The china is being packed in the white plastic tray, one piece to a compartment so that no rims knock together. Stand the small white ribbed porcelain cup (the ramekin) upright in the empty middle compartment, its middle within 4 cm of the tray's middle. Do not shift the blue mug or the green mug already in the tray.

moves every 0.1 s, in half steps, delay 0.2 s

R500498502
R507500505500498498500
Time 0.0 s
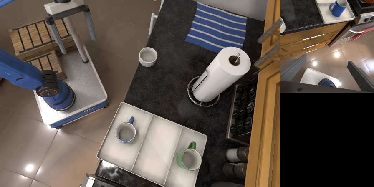C569 R445668366516586452425479438128

R520502508499494496500
R540506516498490492500
R562510523499484488500
R582516529501478485500
R595520532500474482500
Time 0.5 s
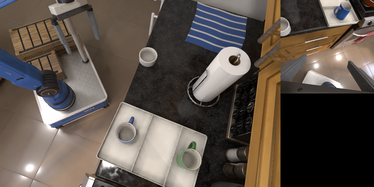C569 R453669369524585453429482432128

R602522535500472480500
R602522533500470480500
R603526530500470480500
R603528528499470478500
R598530525500472480500
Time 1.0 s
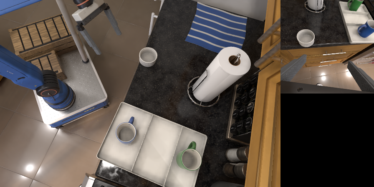C569 R483677377551578463448493415128

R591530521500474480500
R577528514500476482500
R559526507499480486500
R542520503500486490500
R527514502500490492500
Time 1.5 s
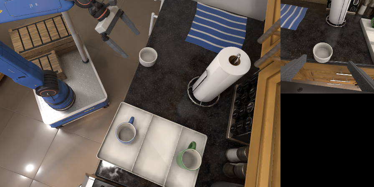C569 R502685381567569474465499406128

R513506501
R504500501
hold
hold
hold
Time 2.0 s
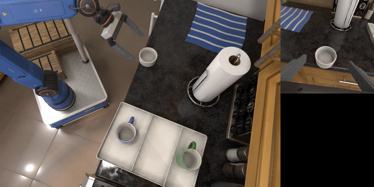C569 R506688381571567477469500405128

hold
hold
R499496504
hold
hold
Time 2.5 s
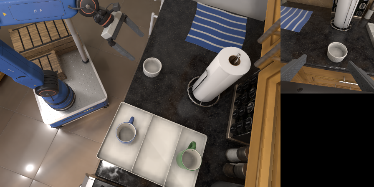C569 R506688381571567477469500405128

R500496500
R505500495
R513508487
R525518472
R534524460
R545532453
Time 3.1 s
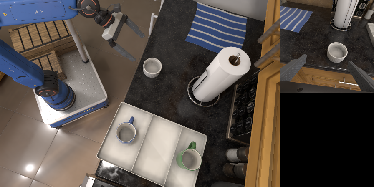C569 R508689378571567477469500405128

R551538452
R550536456
R546530465
R538524477
R531518485
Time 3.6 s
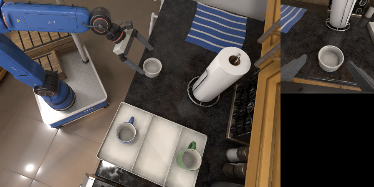C569 R520699366571567478470500405128

R523510491
R513506495
R506500499
hold
hold
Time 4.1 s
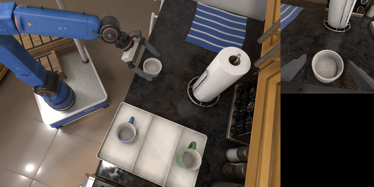C569 R527703362571567477469500405128

hold
R498498502500500500460
R498498502500500500460
R498496500500500500460
R498496500
hold
R500498502500500500460
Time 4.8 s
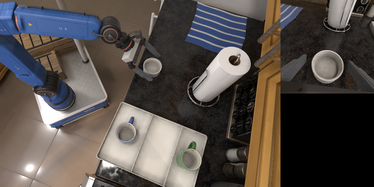C569 R527703362571567478469500405098

R500498502500500500490
R500498502500500498490
R498498502500498498490
hold
hold
hold
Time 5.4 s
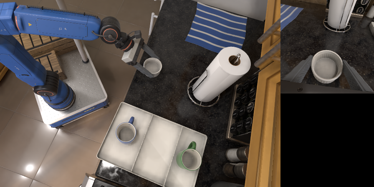C569 R527703362571566478470500405089

R500494502
R500486500
R498472500
R498458498
R499450494
R500448490
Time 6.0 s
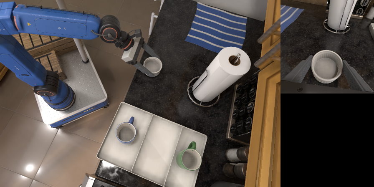C569 R527699362571567478470500405089

R500454490
R498468492
R499482496
hold
hold
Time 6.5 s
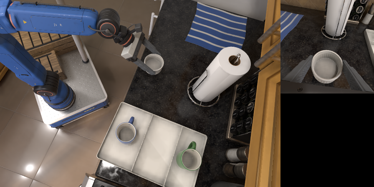C569 R527690359571567478470500405089

hold
R500492490500506500500
R499488476500512500500
R501486457500520500500
R501484438498528500500
R502484426498532500500
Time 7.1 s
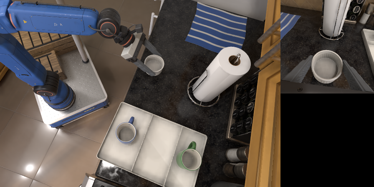C569 R527689355570567474464500407089

R501480420500536500500
R500482416500538500500
R500484416498538500500
R500484416498538498500
R498486416498538498500
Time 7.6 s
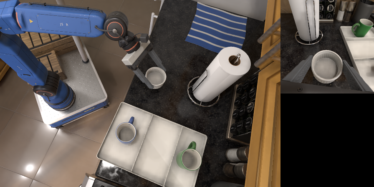C569 R528685332556567452435500424089

R498488416498538500500
R498488416498538500500
R498490416500538500500
R498490418500538500500
R498494416498538500500
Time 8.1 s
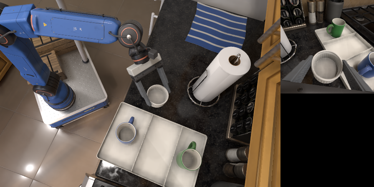C569 R528683309536568436413500452089

R496496419498538500500
R496496419498538500500
R496500419498538500500
R498506418498536500500
R498514418498534500500
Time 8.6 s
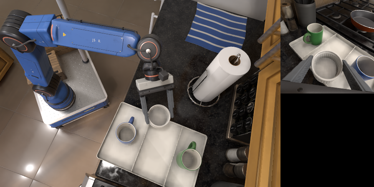C569 R527683288514568428402500481089

R498528418498526500500
R499542422498518498500
R500548447
R500548473
R498538492
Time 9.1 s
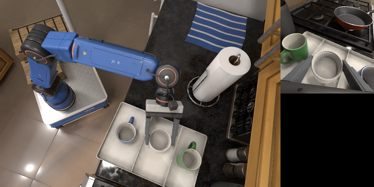C569 R527691267495567426400500506089

R498524498
R498508502
R498498502
hold
hold
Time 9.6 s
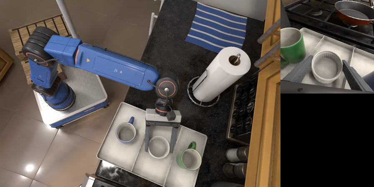C569 R527700264496567426400500506089

hold
hold
R498494500
hold
R496494501
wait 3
R498498500
R498504500
R498506502
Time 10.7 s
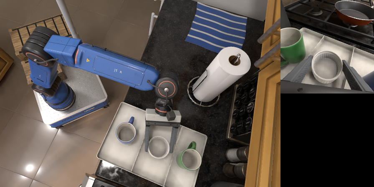C569 R527700264496567426400500506089

R498506502
R498506502
R498506500
R498494500
hold
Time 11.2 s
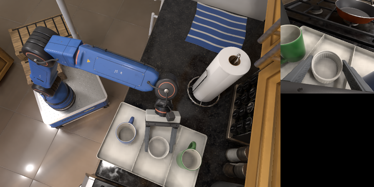C569 R527702264496567426400500505089

hold
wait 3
R498494502500500500510
R498496502
hold
hold
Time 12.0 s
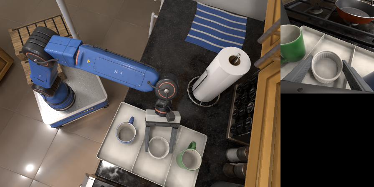C569 R528702264496567426400500506094

hold
R497490505
R498480511
R498462519
R498444527500500500529
R500424535
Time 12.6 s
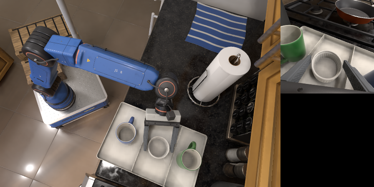C569 R528700266496567426400500506099

R500410539
R500410535
R498418529
R499438523
R497458515
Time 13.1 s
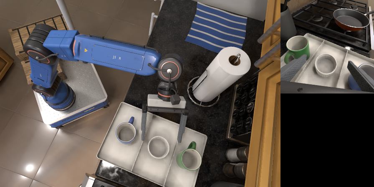C569 R528679275496567426400500506128

R497476507
hold
R498494500
hold
hold
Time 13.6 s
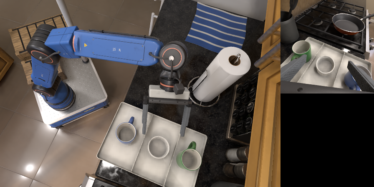C569 R528672277496567426400500506128

hold
hold
hold
hold
hold
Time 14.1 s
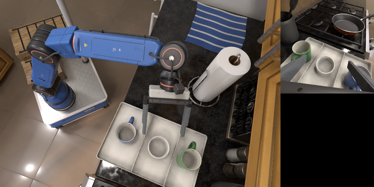C569 R528672277496567426400500506128

hold
hold
hold
hold
hold
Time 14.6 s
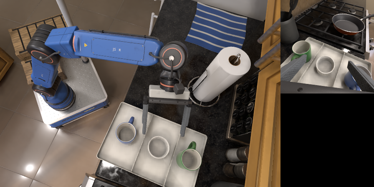C569 R528672277496567426400500506128

done
